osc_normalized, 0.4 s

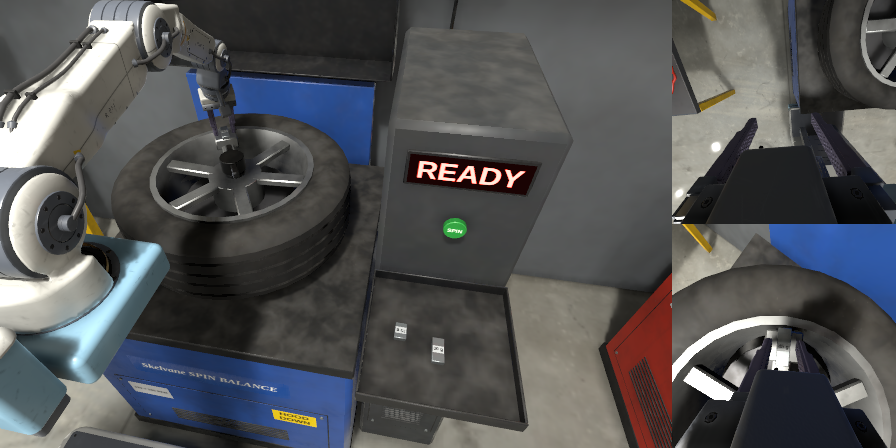R 940 -76 17, 30 17 -94, 51 -86 0, 35. L 645 294 256, 0 0 -100, 0 -100 0, 80. Camera 62 -552 570, 71 14 -69, 19 -98 0

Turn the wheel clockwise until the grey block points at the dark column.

[0.002, 0.004, 0.084, 0.000, 0.000, 0.000, 0.13, 0.000, 0.001, 0.000, 0.000, 0.000, 0.000, -1.00]
